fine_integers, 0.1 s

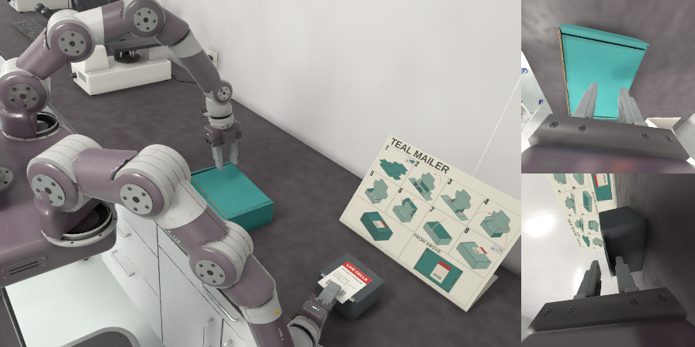R 519 -442 76, 93 36 -7, -7 -1 -100, 29. L 529 50 143, 10 -15 -98, 100 0 10, 39. Base. Camera -46 -825 838, 52 64 -57, 82 -57 10
51865,-44170,7615,-14080,9802,-8962,2901,52853,4966,14305,21012,20882,-558,3867,0,0,0

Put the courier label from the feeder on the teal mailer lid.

52146,-44048,7600,-14075,9813,-8979,2901,56101,7538,14985,20700,20630,-1115,0,7,-4,3
